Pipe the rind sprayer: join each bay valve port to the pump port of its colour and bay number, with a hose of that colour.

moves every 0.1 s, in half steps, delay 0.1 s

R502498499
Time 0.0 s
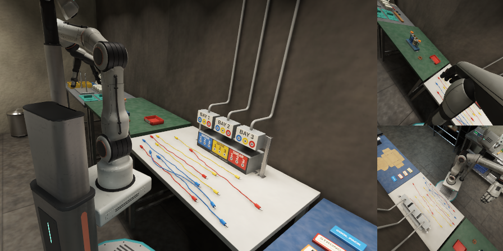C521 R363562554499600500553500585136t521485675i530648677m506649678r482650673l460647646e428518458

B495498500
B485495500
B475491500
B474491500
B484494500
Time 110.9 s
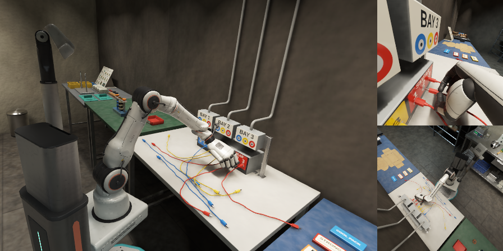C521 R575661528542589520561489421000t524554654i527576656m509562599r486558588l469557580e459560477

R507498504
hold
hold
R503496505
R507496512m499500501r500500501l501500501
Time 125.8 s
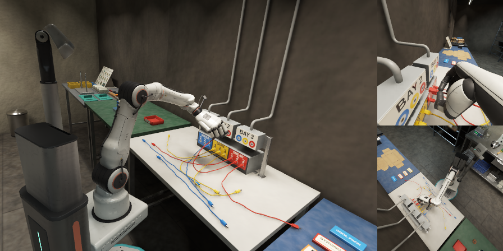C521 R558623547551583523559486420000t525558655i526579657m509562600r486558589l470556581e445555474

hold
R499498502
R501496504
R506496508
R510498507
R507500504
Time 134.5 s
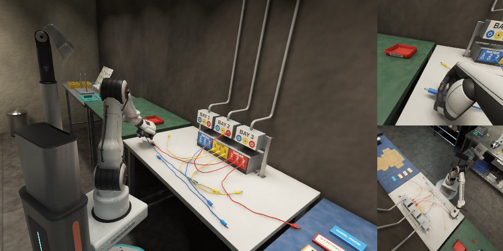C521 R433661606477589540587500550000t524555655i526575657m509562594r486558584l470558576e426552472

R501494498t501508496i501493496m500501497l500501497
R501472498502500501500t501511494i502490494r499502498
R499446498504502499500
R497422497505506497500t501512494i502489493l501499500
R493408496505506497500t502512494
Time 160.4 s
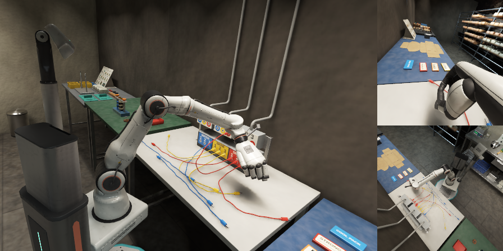C521 R595638472542591499519490402000t523558653i527572656m510564589r486561579l469560572e464559465

R471460587495474494500t502509495i502491494r500501497
R472460590497474495500t502504497i502496496m500501497r500501497l499501498
R472462588497474495500t501499499i501501499m500501497r500502497l499501498
R473464586497474497500t501496500i500502500m500500502r500501501l501499502
R477470579497476497500t500497501i499502501m499498507r500499505l502497505
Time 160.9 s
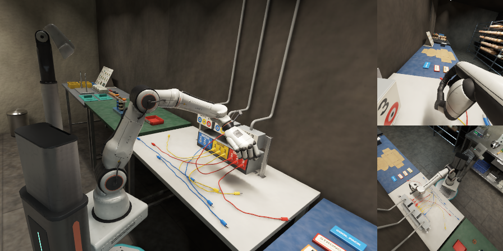C521 R588628497546589506542484410000t524557652i528574656m510566583r486562575l467562568e455556467

R482476568497478495500m499497509r500498507l502497506
R489486547497482495500t502509496i502492495m500498508r500498507l502498506
R492494527499486498500t503519491i504482489m500499504r500499504l501499503
R497498512501490498500t504522488i504479486m500501500r500500499l501500500
Rt503516491i504485490m500500496r500501496l500501497
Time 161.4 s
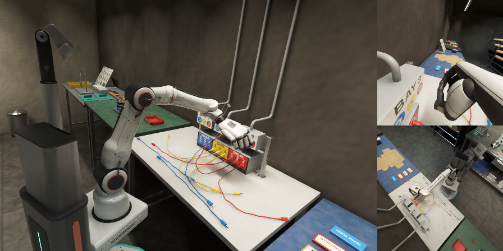C521 R585624511547587510555479419000t524558652i527573654m509562594r486560584l469558576e452555467

Rt502511494i503489493m500500496
Rt502506496i503494496m500501496r499501497l500501497
Rt501501498i502498498m500501496r499501497l500501497
Rt500497501i501503501m500501496r499501497
Rt499495502i498505502m500501498r500502498l500501499
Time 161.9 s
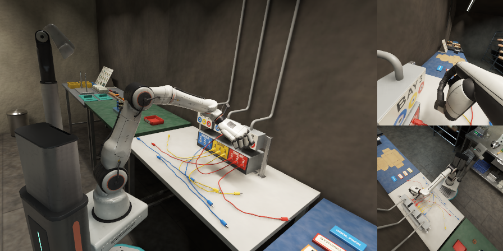C521 R585623512548587511556479420000t524557651i529573654m509564587r486561578l468560571e452555467

R501500498i499504502m500500504r500500503l501499503
Rt500503499i500497499m500499507r500498506l502498505
R499498498t500500501i499500501m500498518r501495516l502496514
Rt500500501
Rt500500502i499501501r500499508
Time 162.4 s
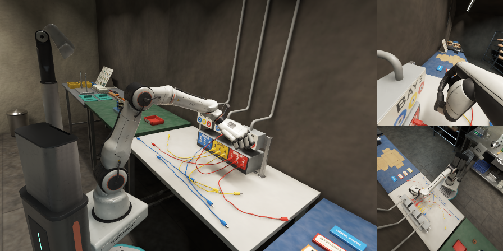C521 R585623511548587511556480420000t524554653i527576656m509562600r486557590l470556581e452555467

R501500488502504501500t500493501i498510500
R505502468504510501500i498511500
R510508443506514502500
R515518421506516502500
R519528407506516502500t501500500
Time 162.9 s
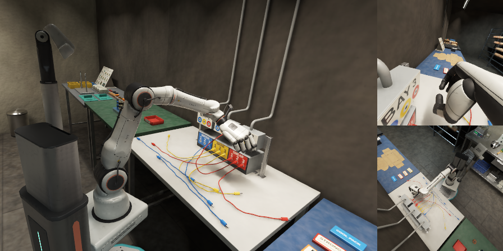C521 R587625502548587510550483415006t524547654i525587657m509562605r486557594l470556585e453554464

R522536402506516502500
R523540400506516502500
R525540401506516502500
R524542403506516502500
R526544403504516501500
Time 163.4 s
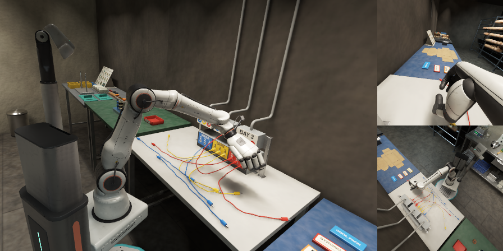C521 R593636476547588509537489408006t525548654i525588657m509562605r486557594l470556585e457555460

R529546406504516501500
R531548409506516502500
R531550409506516502500
R532554411504516501500
R532556420504516501500
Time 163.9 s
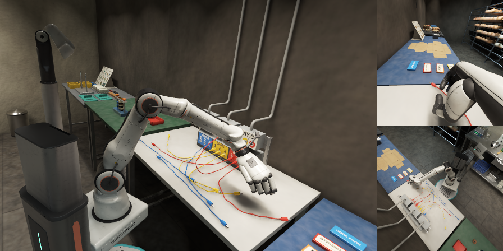C521 R602649450547588508524496403006t525548654i525588657m509562605r486557594l470556585e468559456

R527554435504514501500
R522550452502512501500
R519546472502512499500
R512530489502508499500
R505512497
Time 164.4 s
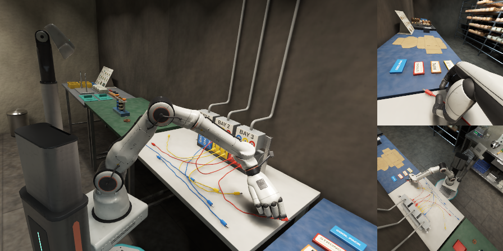C521 R609664436546588506512500401006t525548654i525588657m509562605r486557594l470556585e478565454

hold
hold
hold
R498498501
R497498503
hold
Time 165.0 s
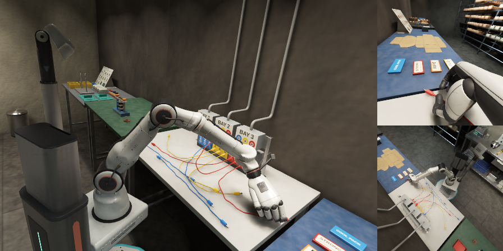C521 R609665436547588506512500401006t525548654i525588657m509562605r486557594l470556585e479566454

R497498503
hold
hold
hold
R506508500
R516522501
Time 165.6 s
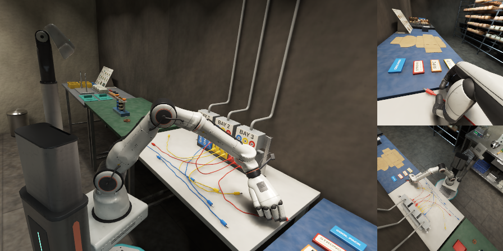C521 R610665437547588506512500401006t525548654i525588657m509562605r486557594l470556585e479566454

R516530503
R508526500t500502500i500499500
R502520501t500504500i501497500
R500514500t500504500
Rt500503500i501497500
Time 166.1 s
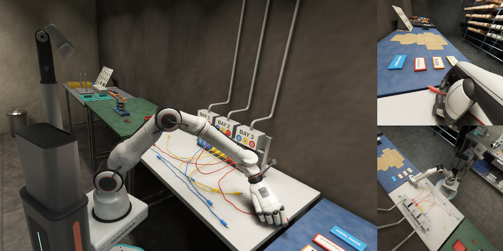C521 R613672437547588506512500401001t525551654i526585657m509562605r486557594l470556585e484570455

Ri500497500
Rt500502500i500497500
R498504499i500497500
Rt499503501i500497501
R496502499i500496501
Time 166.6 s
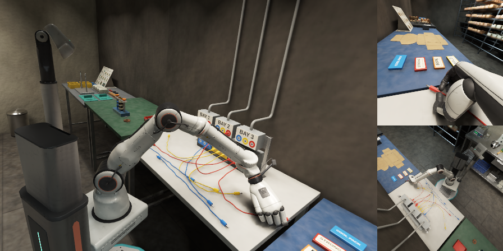C521 R613672437547588506512500401000t525554654i526580656m509562605r486557594l470556585e484570455

R496492499t499503501i500496501
R498480499t499503500i500495500
R497464503t500504500i500500499
R494454507t500503498i501496497l500500499
R490452512t500504497i501494497m500500497r500500497l500500497
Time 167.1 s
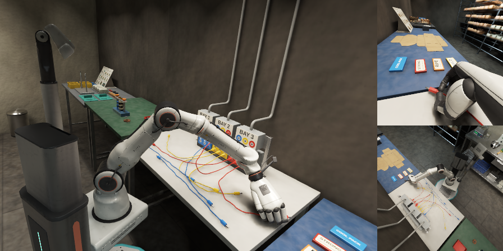C521 R612666438547588506512500401000t525557655i526578657m509562605r486557594l470556585e481568455

R488456513m500500496r500500496l500500496
R491474510m500500496r500500496
Rm500500497r500501497l501501498
hold
hold
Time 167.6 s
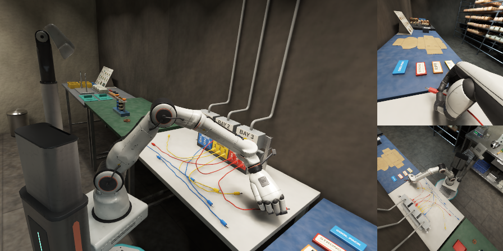C521 R611660440547588506512500401000t525556655i526577657m509563600r486558589l470557580e478566455

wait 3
R497498497
hold
R498496499
hold
hold
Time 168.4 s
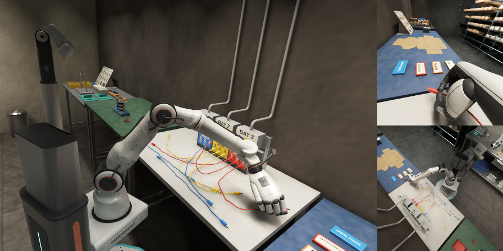C521 R611660439547588506512500401000t525556655i526577657m510562600r486558588l470557580e478566455

R491482516498494499500
R486462533496490499500
R478448554495488496500
R472450567495484496500m499499501r499500501
R467452578495482496500
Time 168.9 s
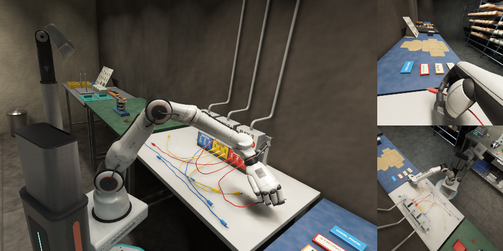C521 R607651450548588507521496402000t525556655i526577657m509562600r486558589l470557580e471561457

R467454584495482496500l500499501
R466456590497482497500
R466456590495480496500
R464456589495480496500
R464458589495480496500
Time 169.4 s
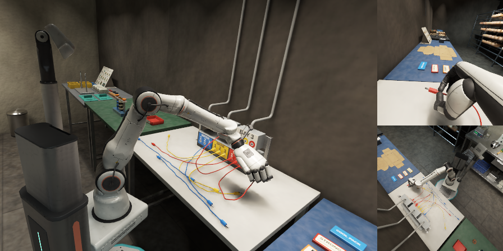C521 R598639474550586510538490408000t525556655i526577657m509562601r485558589l469556581e459556460

R466456590497480497500
R468458589497480497500
R468458589495480496500
R469460587494482498500
R471462579496482499500
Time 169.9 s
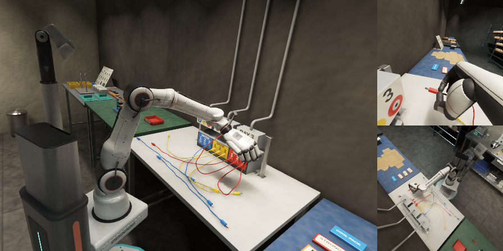C521 R589628499550585514553483417000t525556655i526577657m509562601r485558589l469556581e451554463

R476470568497484497500
R483480551499484498500
R489492536499486498500
R495496517
R498498506
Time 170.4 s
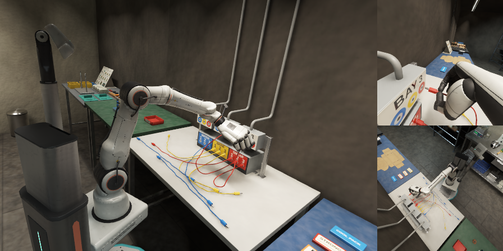C521 R585623512550585518562479424000t525556655i526577657m509562601r485558589l469556581e449553464

hold
hold
hold
hold
R502498501
R505496504
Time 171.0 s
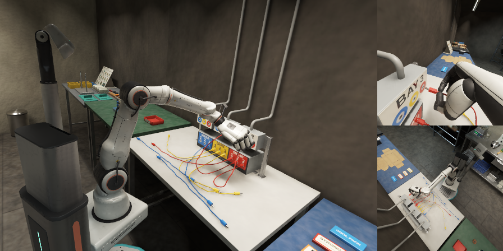C521 R585623512550585518562480424000t525556655i526577657m509562601r485558589l469556581e449553464

R508496507
R510498507
hold
hold
hold
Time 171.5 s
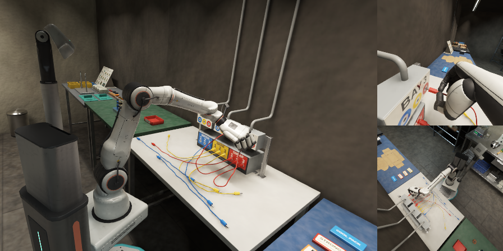C521 R587623514550585518562480424000t525556655i526577657m509562601r485558589l469556581e451554465

R498498499
hold
hold
R503498503
R508498509
R513496514
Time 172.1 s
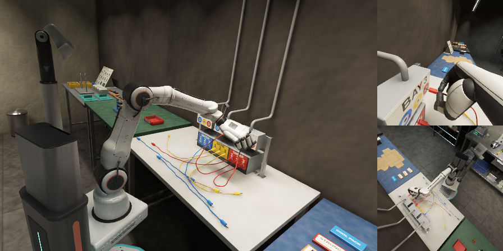C521 R588623514550585518562480424000t523556655i526577657m509562601r485558589l469556581e452554466

R516496517
R519496520
R521498521
R519498520t502506498i501494498m500500499r500500499l501500499
R515498515t502505498i501495498
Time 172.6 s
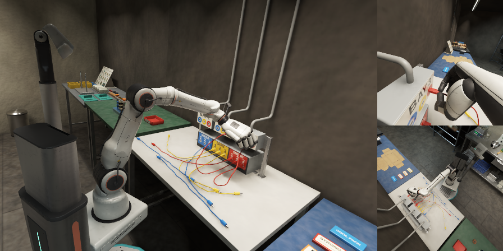C521 R591623516550585518561480423000t523555654i526576656m509562600r486558589l470556581e454556468

hold
hold
R507496510t502503499i500497499m500500501r500500501l500500501
R502496507t502498500i500503500m500500503r500500503l500500502
R501496504t502492501i499509500l500500503
R496494501t501490500i499511500m500500503r500500503
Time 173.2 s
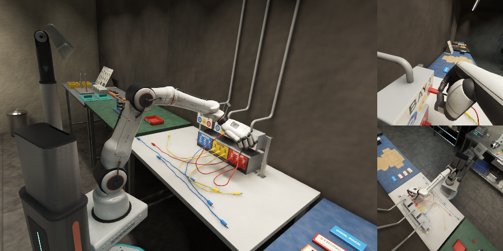C521 R590623517550584518561480424000t524554654i526578656m509562602r486558591l469556582e454555467

R484482489499500502500t500492500i498511501m500500503r500500503l501500502
R471474477503504505500
R454474458505506506500i500501500
R440486441505508506500i500499500
R442500427505508506500
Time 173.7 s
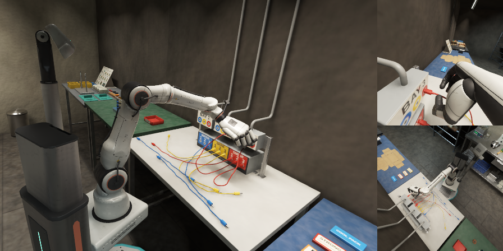C521 R583618510549585519560483422010t524545654i525590656m509562605r486558594l470556584e445552461

R447516418505508506500i500499500
R457530412505506506500
R465540413503506505500
R474552417503508505500
R478560425503508505500
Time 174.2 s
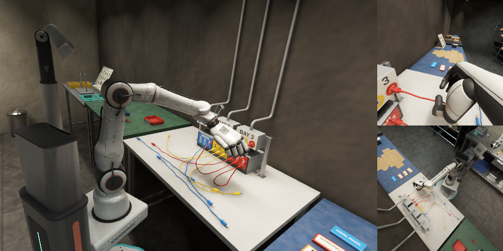C521 R571626488547586520555489418009t524545654i525589657m509562605r486558594l470556584e432549450

R480572434503508505500
R479580444503508505500
R478586460503508505500
R479588473505508506500
R483582487505508506500
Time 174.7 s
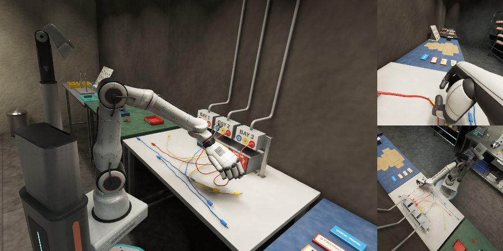C521 R565647474544587521550495414009t524545654i525589657m509562605r486558594l470556584e433549450

R490572497503508505500
R498556501503506505500
R502542501503504503500
R500522500501504502500
hold
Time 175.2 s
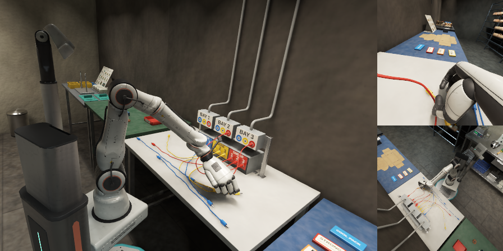C521 R564664473542588521545500411009t524545654i525589657m509562605r486558594l470556584e441550454

R500496500
hold
hold
hold
R500500500
hold
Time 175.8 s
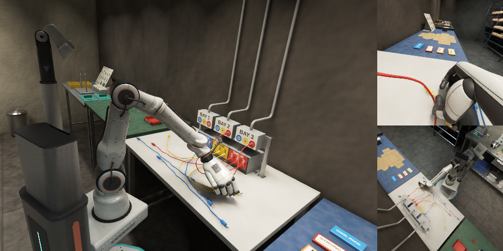C521 R564664473542588521545500411009t524545654i525589657m509562605r486558594l470556584e441550454

hold
R500498500
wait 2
R510514507500498500500
R522526517
R519532514500498500500
R509528505t500502500i500497500
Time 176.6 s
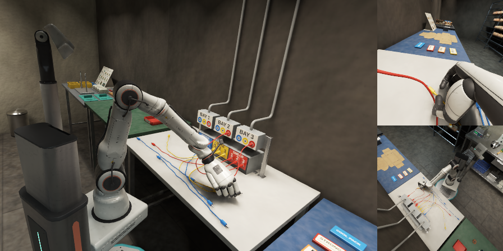C521 R567668475541589521546500411009t524545654i525589657m509562605r486558594l470556584e447552456

R504522499t500505500i500495500
R502516499
Rt500503500i501495500
R498504499t500502500i501495500
Ri501495500
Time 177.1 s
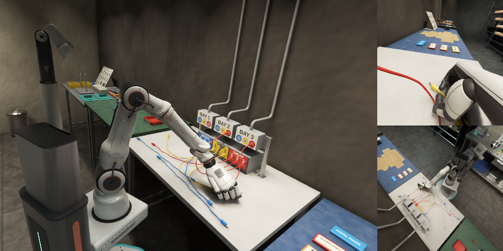C521 R568672475541588522546500411002t525549654i526583657m509562605r486558594l470556584e449552457

R498504499t499503500i500495500
Ri500495500
Rt499503500i500495500
Rt499504501i500495500
R498502499i500501500
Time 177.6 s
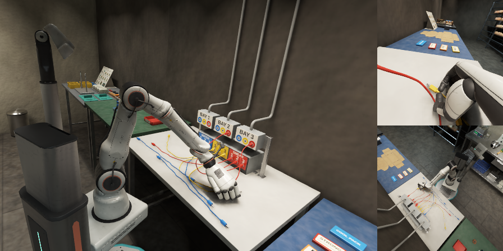C521 R568672475541588522546500411000t525552654i526576657m509561605r486558594l470556584e449552457

R498494499t500504500
R499482498t500505500
R499464496t500505499
R498454491t500505499
R498454485t500505499
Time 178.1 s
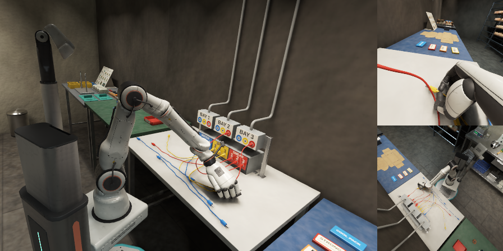C521 R568667475541588522546500411000t524556655i526579658m509562605r486558594l470556584e445551455

R497460480t500505499
R498476487t501502498i501496498r500500499
Rt501504497i501494497m500500497r500500497l500500497
R500498500m500500495r500500496l500500496
Rr500500496
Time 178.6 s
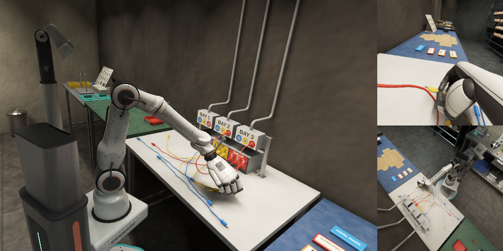C521 R568660472541588522546500411000t525557655i526579657m509562604r486558592l470556583e441550453

R499494502m500500496r500501496l501501497
R502476507m500500498r500501498l501501499
R506452514502502501500
R511428520m500500501r500500501
R512412524500500500500l500499501
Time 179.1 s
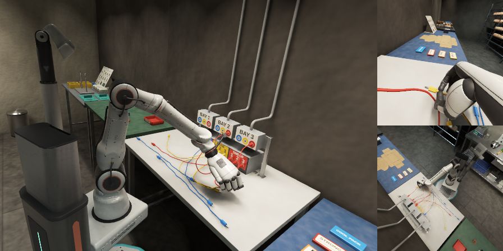C521 R569653474542588522545501411000t525557655i526579657m509562599r486558588l470557580e439550453

R511404532496496499500
R507404542495494496500
R503410555493494496500
R501416569492492493500
R499432583490490493500
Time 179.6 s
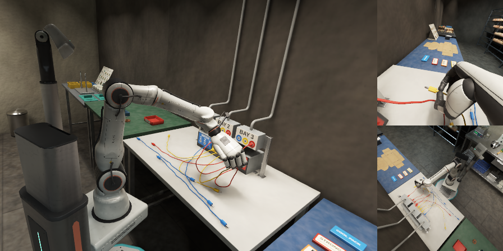C521 R571628485543588519549495413000t525557655i526579657m509562600r486558589l470556580e436549452

R500448592488488492500
R506468602488488492500
R512486603488488492500m500500501
R519506593490490491500
R524518576492490491500
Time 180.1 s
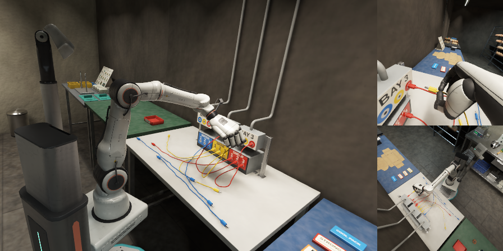C521 R572618511547587513556482419000t525557655i526579657m509562600r486558589l470556580e444552462

R524528553493490494500
R520530533497492495500
R511518512
R503506503501498498500
hold
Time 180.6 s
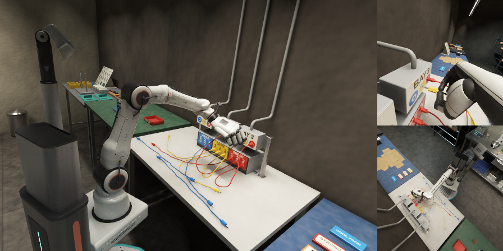C521 R578623521550586512559476423000t525557655i526579657m509562601r486558589l470556580e449554468

hold
hold
R499498498
R499498496
hold
hold
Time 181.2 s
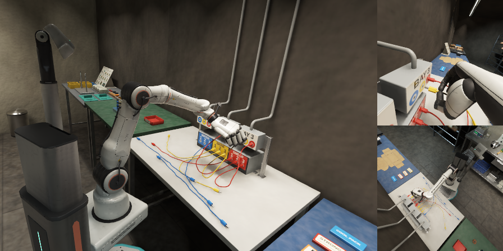C521 R578624521550586512560476423000t525557655i526579657m509562601r486558589l470556580e449554468

hold
R499498502
R503496505
R508496507
R510498507
R507500504r500500501
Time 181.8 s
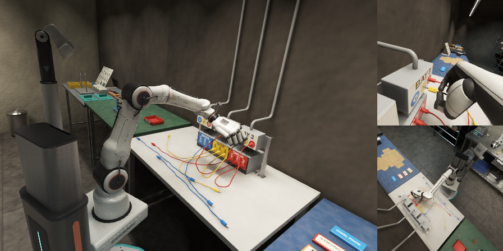C521 R579623522550586512560476423000t525557655i526579657m509562601r486558589l470556580e451555469

hold
hold
hold
R501498502
R506498508
